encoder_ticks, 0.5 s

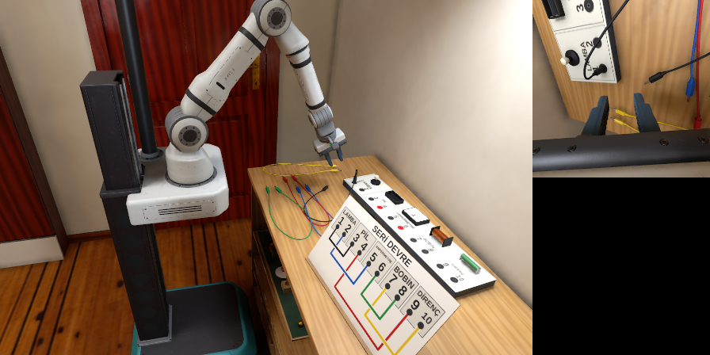R joints -9 36 119 95 4 0, 600 102 146, 41 14 -90, -91 -6 -42, 32. Torso joints 574. Base. Camera 85 -1037 817, 18 83 -53, 98 -20 2
1947,2453,3407,3128,2099,2043,32,574,0,0,2048

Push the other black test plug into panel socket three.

2027,2469,3482,3311,2296,2104,32,574,0,0,2048
